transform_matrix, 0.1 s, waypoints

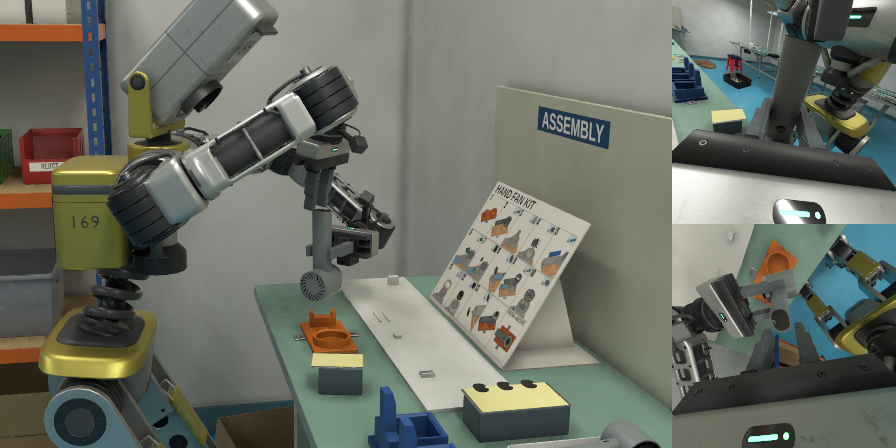R 310 113 278, -13 10 -99, -59 -80 0, 30. L 320 105 185, -59 -81 1, -81 59 0, 35. Base. Camera 238 -1469 604, 7 97 -23, 100 -7 1
right matrix: 0.794 -0.594 -0.130 0.310 -0.586 -0.804 0.098 0.113 -0.162 -0.002 -0.987 0.278; gripper: 0.030
left matrix: 0.002 -0.810 -0.587 0.320 0.008 0.587 -0.810 0.105 1.000 -0.004 0.008 0.185; gripper: 0.035
base: 0.000 0.000 0.000

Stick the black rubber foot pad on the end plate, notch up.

right matrix: 0.800 -0.594 -0.084 0.312 -0.591 -0.804 0.062 0.112 -0.105 0.000 -0.995 0.283
left matrix: -0.002 -0.808 -0.590 0.320 0.011 0.590 -0.808 0.105 1.000 -0.008 0.008 0.185; gripper: 0.025
base: 0.000 0.000 0.001
